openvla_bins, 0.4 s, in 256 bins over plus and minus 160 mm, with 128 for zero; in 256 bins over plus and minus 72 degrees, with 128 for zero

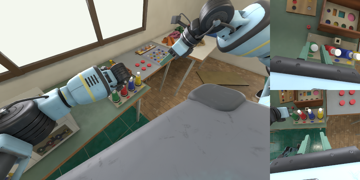R 141 -140 431, -40 34 85, 58 -63 52, 32. L -135 -10 564, -36 28 89, 71 -54 45, 32. Base. Head -30 50. Camera 1363, 0 -64 -77

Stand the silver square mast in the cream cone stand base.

128 128 128 128 128 128 74 127 123 121 128 128 128 75 128 128 128 128 128
